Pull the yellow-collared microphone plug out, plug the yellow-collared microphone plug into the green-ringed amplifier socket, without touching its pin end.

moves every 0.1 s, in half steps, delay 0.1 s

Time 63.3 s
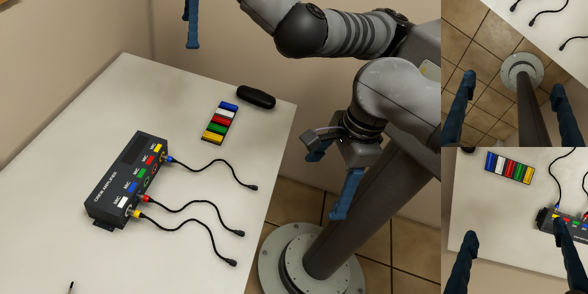C549 R493618450500600500513500401124e547576390 L567633342500600500487500599124e620563277

hold
R497504495503494500500
R491510487503486500500
R482520471507476498500
R474528459508466499500
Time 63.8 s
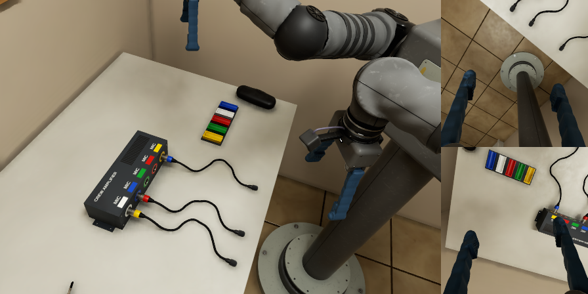C549 R493619449500600501518501402124e547576389 L567633342500600500487500599124e620563277

R467534450511458499500
R465536446511456499500
R463538445514456499500
R466538444513456500491
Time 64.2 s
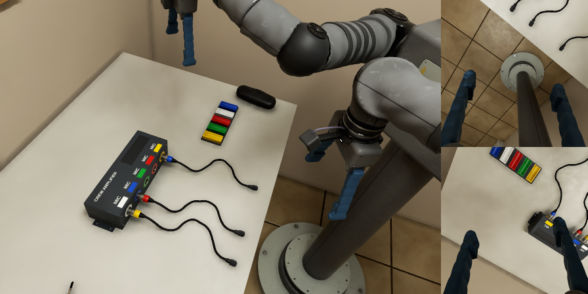C549 R487625440500600508542507410124e549582385 L567633342500600500487500599124e620563277

R468538443511456499500
R468536443511456499483
R469538441511456499500
R470538440511456499491
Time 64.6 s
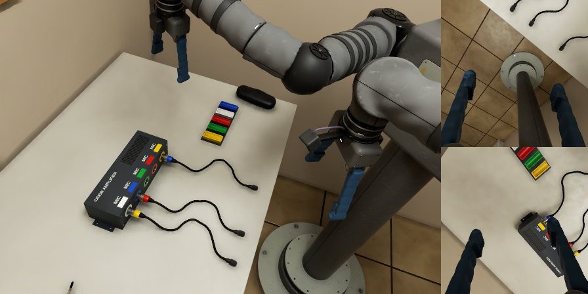C549 R481631430497599516566513426107e552589380 L567633342500600500487500599124e620563277

R473538440511456499500e522526474
R472536441513456500492
R474536438513454500500
R474536438513456500491e519552482
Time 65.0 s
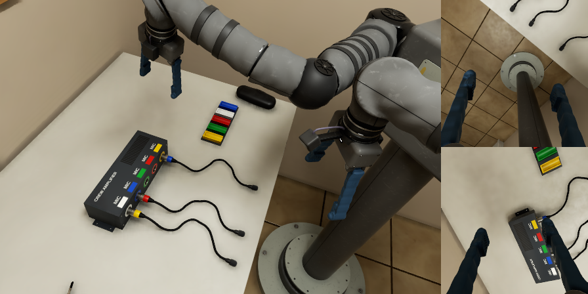C549 R476638419493597522583518448090e555594375 L567633342500600500487500599124e620563277

R477536438511456499500e512576489
R480538438511456499492e508590497
R483536435511454499500e511588499
R485536432511454499500e513578500
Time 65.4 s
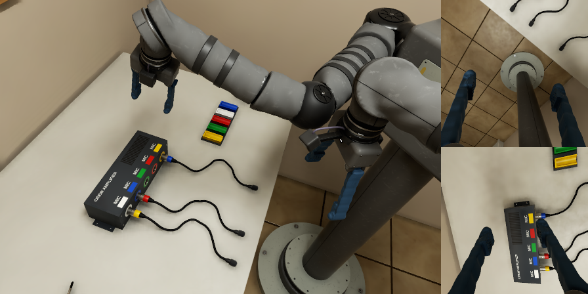C549 R472645408487595527595520474073e558606373 L567633342500600500487500599124e620563277

R490528447508466499500e508566507
R495518472e497556516
R497506492500494500500e486550525
Re481546531
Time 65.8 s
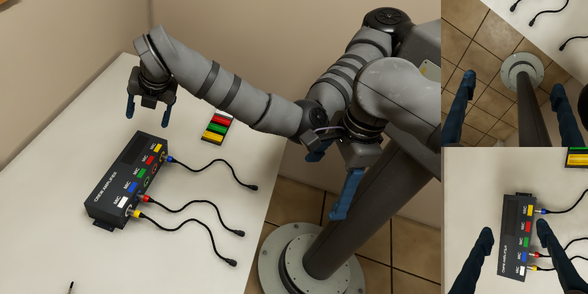C549 R470649399482594529598521494073e559619374 L567633342500600500487500599124e620563277

Re481544534
R500502500500498500491e481540534
R497510482503488500500e493536523
R497522458507472498482e508530507
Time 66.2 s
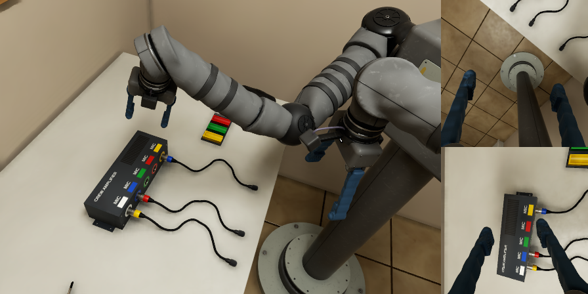C549 R470649399481594529598521495073e556627380 L567633342500600500486500599124e620563277

R498530438510460498500
R499532431511456499492
R502530430511456499500e524532494
R506530429511456499491e517540504
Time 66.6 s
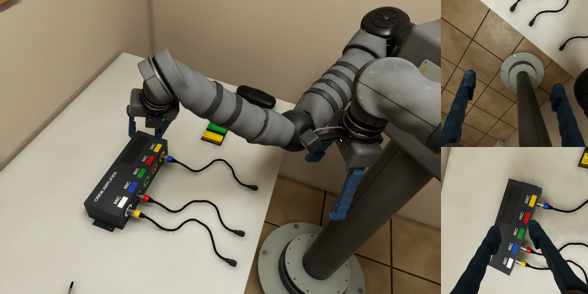C549 R470654389475592530596519519047e558632380 L567633342500600500486500599124e620563277

R511528430511456499500e518542507
R515528431511456499500e518542510
R516526429511456499500e514540515
R518528431510456498500e511538515
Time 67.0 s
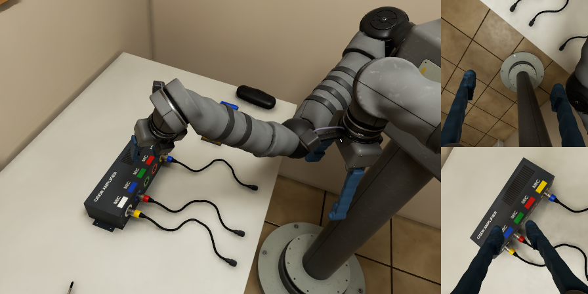C549 R472659376468590529587516546038e562639381 L567633342500600500487500599124e620563277

R514530432510454498500e507534519
R512536434510454498500e507532517
R510542437511454499500e508530515
R506548441511456499500e503528521
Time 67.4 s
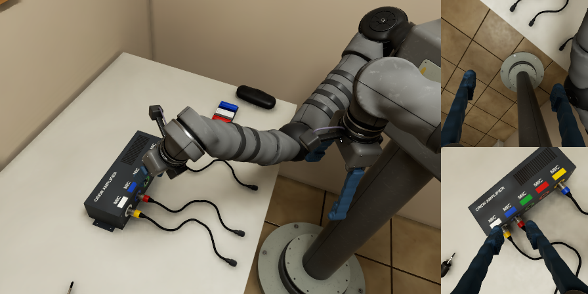C549 R474665363461588526571511570038e563645384 L567633342500600500487500599124e620563277

R501554450511456499500e502528523
R494558461510456498500
R491556474510460498500
R486550485508464499500
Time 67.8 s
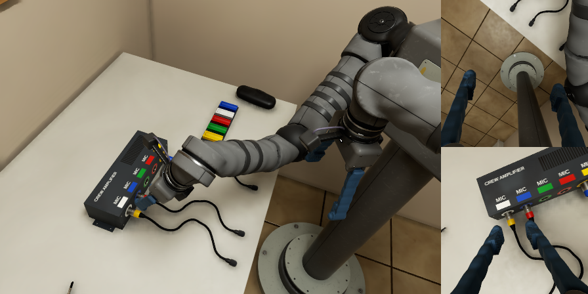C549 R474675355456587521549504587038e564650387 L567633342500600500487500599124e620563277

R487538494506472500500
R490528499503480500500
R494516500
hold
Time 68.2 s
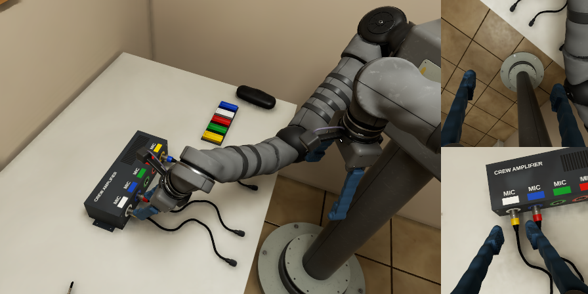C549 R472681354453587517534500594038e565654389 L567633342500600500487500599124e620563277

hold
hold
R496508502500500500494
R492520503
R483538507
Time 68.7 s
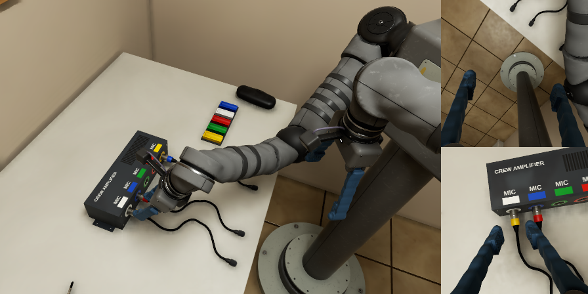C549 R472682354453587517534500594038e566654389 L567633342500600500486500599124e620563277

R479550509
R478554507
R481548507
R485538505
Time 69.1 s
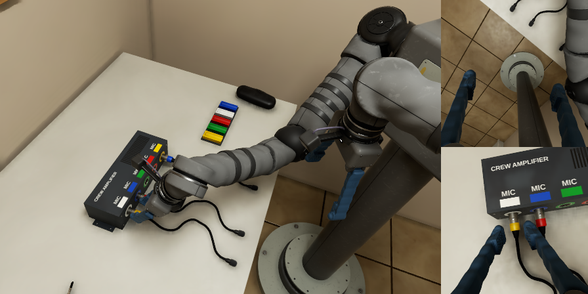C549 R469690355453587517534500594032e565655391 L567633342500600500486500599124e620563277

R489526504
R493516502
R496508502
hold
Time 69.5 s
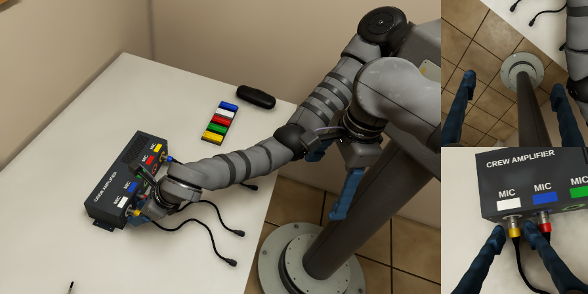C549 R466696356453587517534500594032e564655391 L567633342500600500487500599124e620563277

hold
hold
R500500500500500500468
hold
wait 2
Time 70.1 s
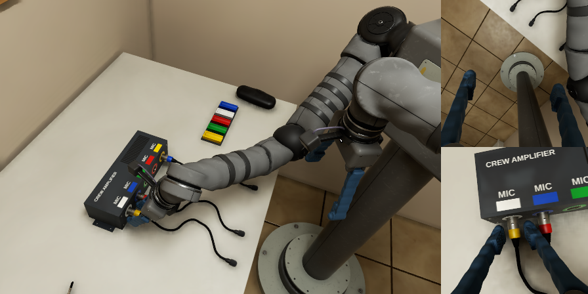C549 R466696356453587517534500594032e564655391 L567633342500600500487500599124e620563277

hold
hold
R501500498
R505500497
R512500495
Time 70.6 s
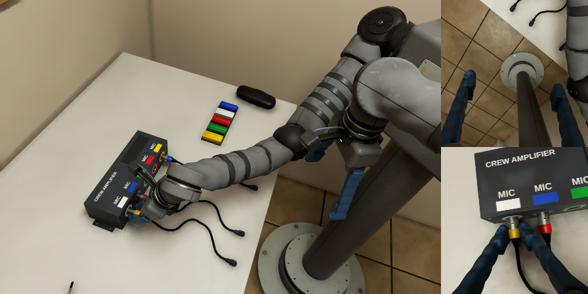C549 R466696356453587517534500594017e564655391 L567633342500600500487500599124e620563277

R519500493
R528500489
R539500486e518518500
R535500488
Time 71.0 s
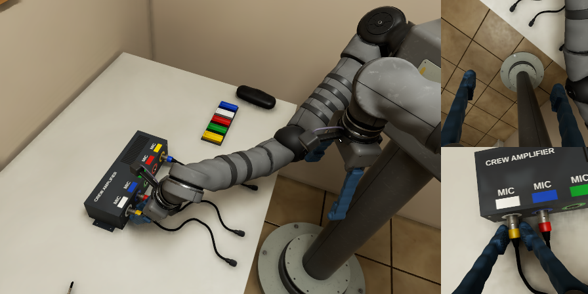C549 R467696355453586517534501594017e566656391 L567633342500600500487500599124e620563277

hold
R506500500
hold
hold
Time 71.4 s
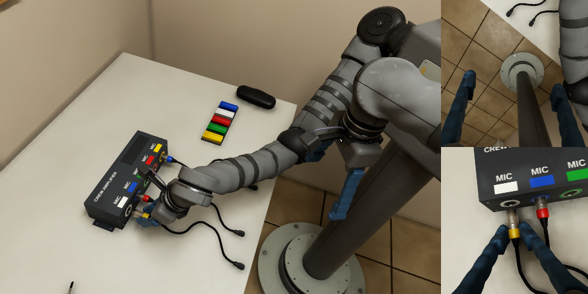C549 R472696354453587517534500594017e568658391 L567633342500600500486500599124e620563277

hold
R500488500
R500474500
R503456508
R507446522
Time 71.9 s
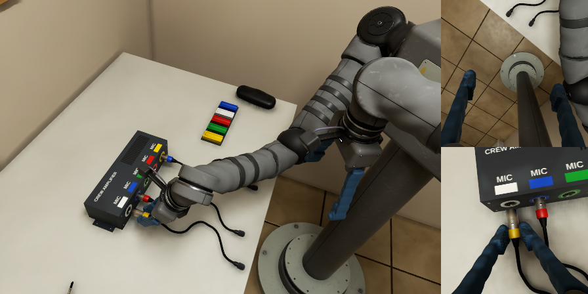C549 R472694354453587517534500594017e568658391 L567633342500600500487500599124e620563277

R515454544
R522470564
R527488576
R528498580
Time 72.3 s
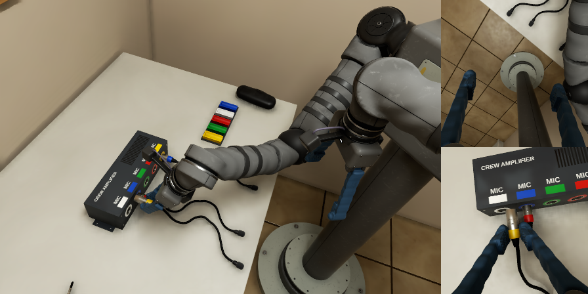C549 R474686360453587516533501594017e569661393 L567633342500600500486500599124e620563277

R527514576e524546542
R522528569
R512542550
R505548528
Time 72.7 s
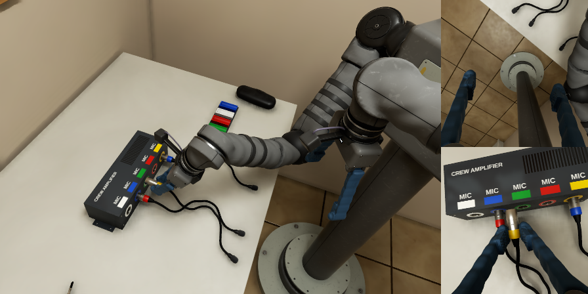C549 R479687374452586516534501594017e574670401 L567633342500600500486500599124e620563277

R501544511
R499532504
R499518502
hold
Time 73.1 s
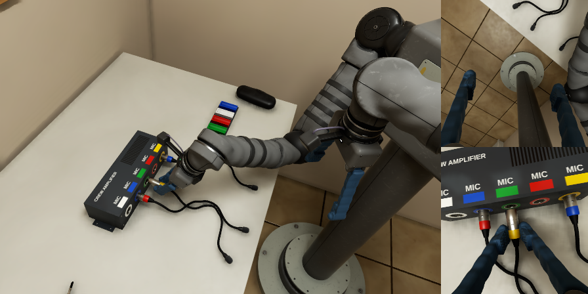C549 R480695378453587517534500594017e577673404 L567633342500600500486500599124e620563277

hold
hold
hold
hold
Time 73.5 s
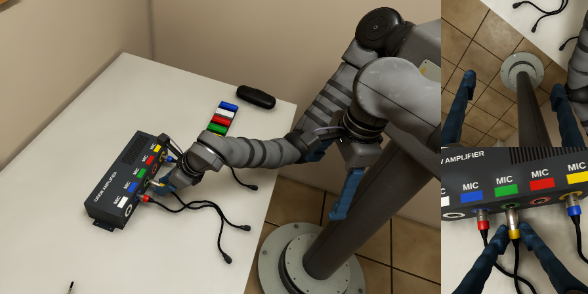C549 R479696378453587517534500594017e577673404 L567633342500600500487500599124e620563277

hold
hold
R500502500497500492500
R497502500496500483500
R496502502494500479500
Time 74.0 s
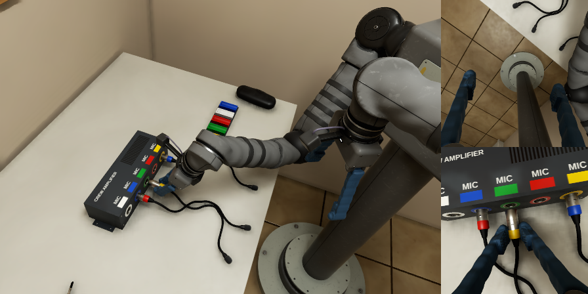C549 R479696378455588516534500594017e576673404 L567633342500600500487500599124e620563277

R496500502494498482500
R499500502495498488500
hold
R500500500498500499500
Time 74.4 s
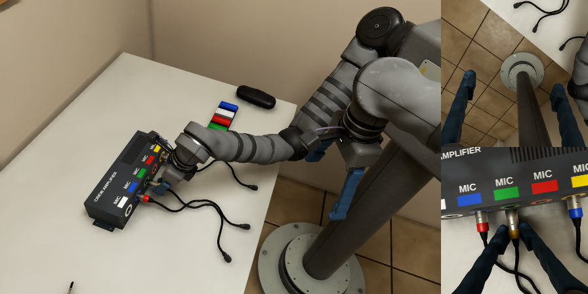C549 R479696378465593513533500594017e571669403 L567633342500600500487500599124e620563277

hold
hold
R497498500
R496498502
R493498502
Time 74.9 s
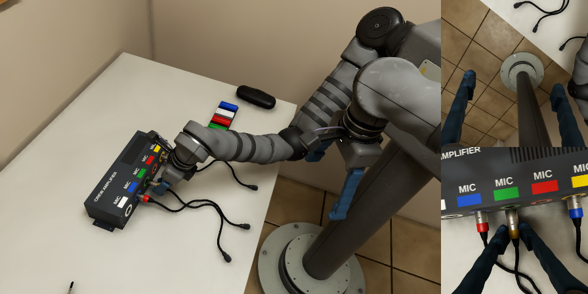C549 R479696378465593512533500594017e571669403 L567633342500600500487500599124e620563277

R492500503
R489500504
R489500504
hold
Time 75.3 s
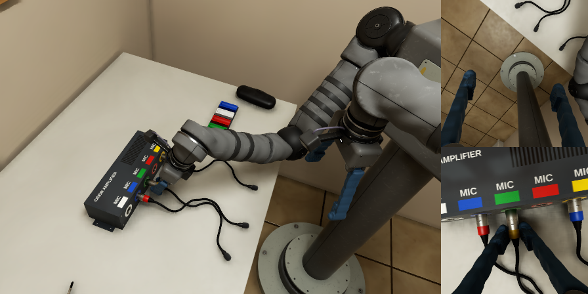C549 R477696378465593512533500594017e570668403 L567633342500600500486500599124e620563277

hold
hold
R495498503
R490498505
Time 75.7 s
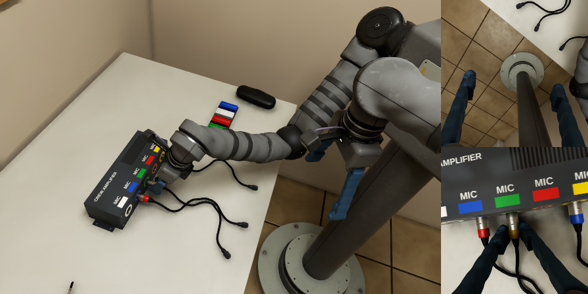C549 R477696379465593512534500594017e569668403 L567633342500600500487500599124e620563277

R486498507
R484496510
R480496511
R478496513
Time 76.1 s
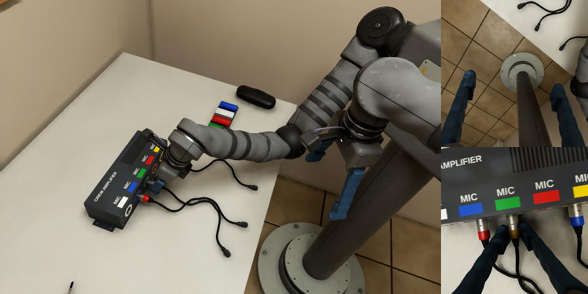C549 R476696379466593512534500594017e568667403 L568633342500600500486500599124e620563277

R478496513
hold
hold
hold
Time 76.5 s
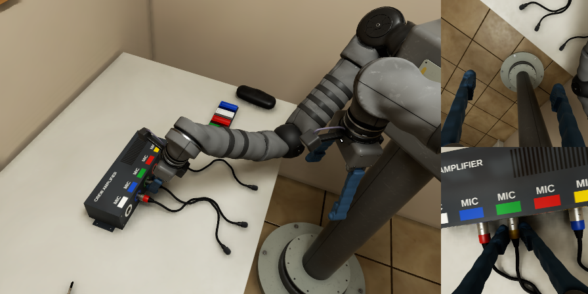C549 R475696379466593512533500594017e567666403 L568633342500600500487500599124e620563277

hold
hold
R492498506
R499498502
R501498498
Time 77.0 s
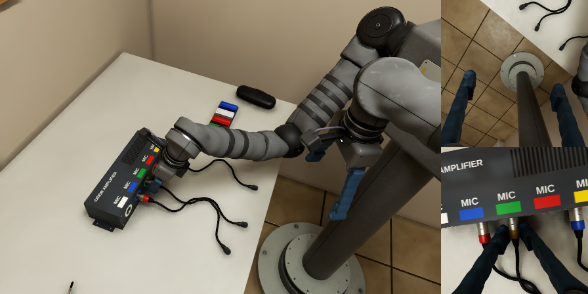C549 R475696379466593512533500594017e567666403 L568633342500600500487500599124e620563277

R504498498
hold
hold
hold
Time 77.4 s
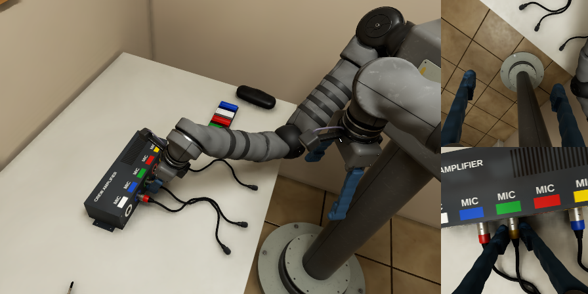C549 R474696379465593512533500594017e568667403 L567633342500600500487500599124e620563277

hold
R500500500
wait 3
R500500500500500500515
hold
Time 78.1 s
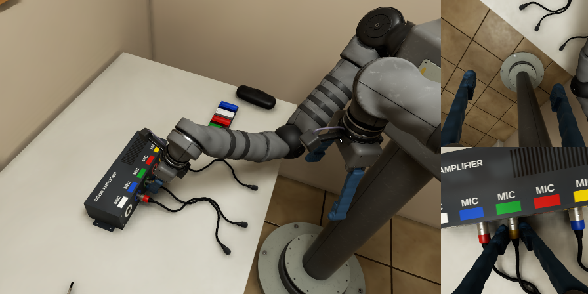C549 R474696379465593512533500594017e568667403 L567633342500600500486500599124e620563277

hold
hold
R503496500
R507488498
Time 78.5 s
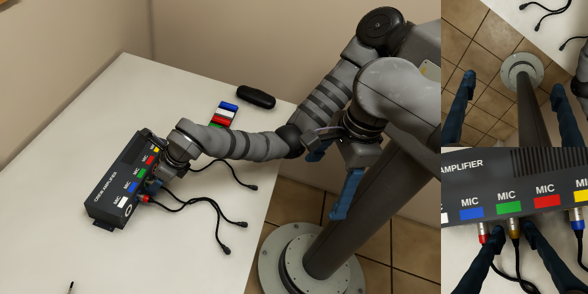C549 R475696379465593512533500594032e568667403 L567633342500600500486500599124e620563277

R511474496
R517456493
R518440492
R525432490
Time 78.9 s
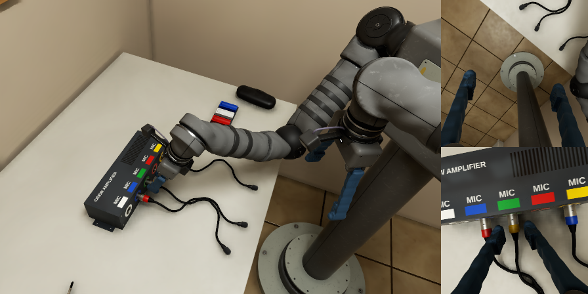C549 R477691379464593512533500594032e568667402 L567633342500600500487500599124e620563277

R528434489500500500519
R530442489
R528454489501502498538
R521468491e500492487
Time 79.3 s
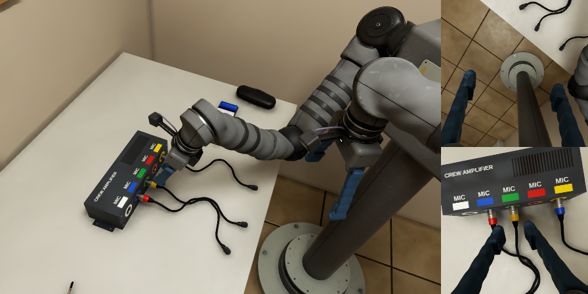C549 R482679377464593512533501594032e568665399 L567633342500600500487500599124e620563277

R514480493
hold
hold
R502500501
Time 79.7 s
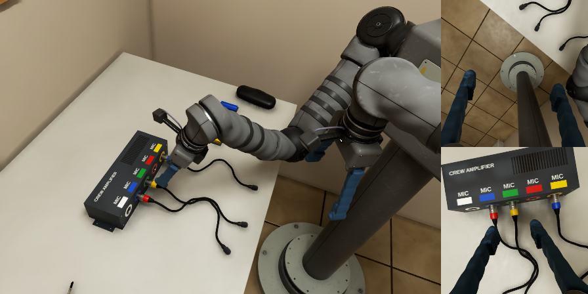C549 R484676376465593513534500594066e569663397 L567633342500600500487500599124e620563277

hold
hold
hold
hold
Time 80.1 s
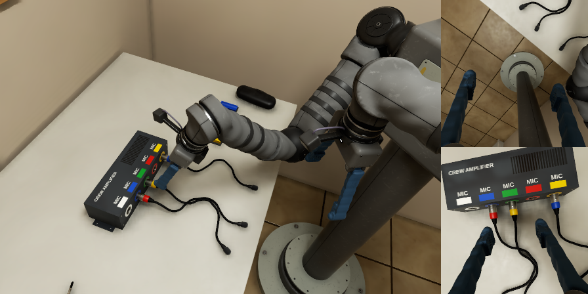C549 R484676376465593513534500594070e569663397 L567633342500600500487500599124e620563277

hold
hold
hold
hold
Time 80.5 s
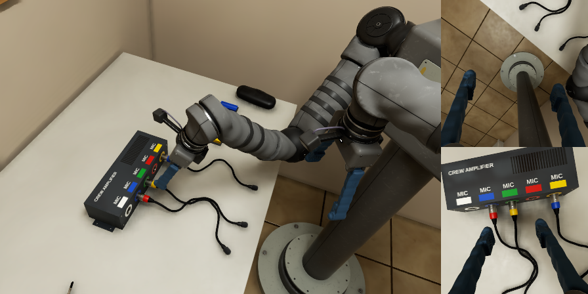C549 R484676376465593513534500594070e569663397 L567633342500600500487500599124e620563277

hold
hold
hold
hold
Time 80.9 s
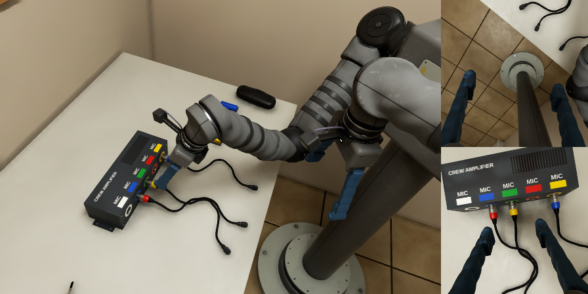C549 R484676376465593513534500594070e569663397 L567633342500600500486500599124e620563277

done
